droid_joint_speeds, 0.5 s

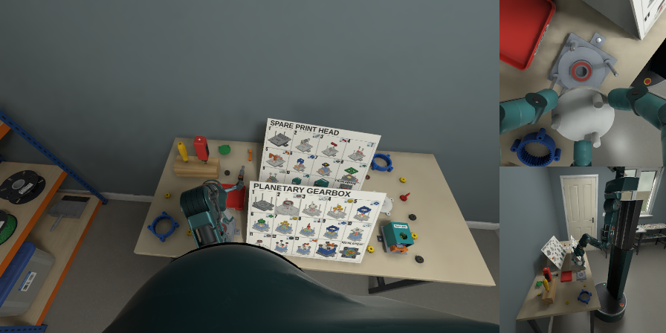R joints -10 0 125 -18 -89 -157, 408 23 170, -2 -1 -100, -95 32 1, 53, tips 0 -34 152, 30 18 152, -31 18 152. Torso joints 839. Base. Camera 99 -17 873, 55 -13 -82, -23 -97 0

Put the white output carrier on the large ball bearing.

[0.02, -0.05, -0.15, 0.03, 0.19, 0.03, 0.74, 0.000, 0.000, 0.000, 0.000, 0.000, 0.000, 0.000, 0.000, 0.000, 0.000, 0.000, 0.000, 0.000]
